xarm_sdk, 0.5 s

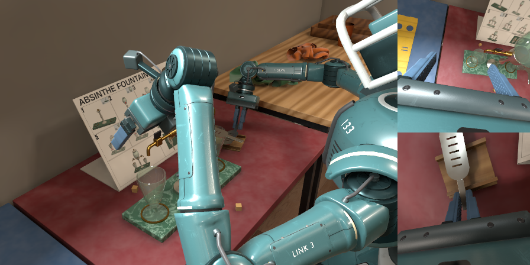R 519 -310 41, -3 47 -88, 100 6 0, 11. L 462 314 359, 64 -15 -75, -22 -98 1, 102. Base. Camera 71 788 709, 42 -75 -51, -88 -48 -1
right.set_servo_cartesian([519.1, -309.9, 40.6, -180.0, -28.0, 93.2])
right.set_gripper_position(83)
left.set_servo_cartesian([462.3, 313.9, 359.4, 178.9, -41.3, -11.9])
left.set_gripper_position(784)
base.move(0.0, 0.0, 0.0)

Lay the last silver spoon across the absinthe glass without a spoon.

right.set_servo_cartesian([519.1, -309.5, 40.9, -180.0, -28.0, 93.2])
right.set_gripper_position(0)
left.set_servo_cartesian([462.5, 314.6, 359.3, 178.9, -41.3, -11.9])
base.move(-11.9, 70.2, -6.4)
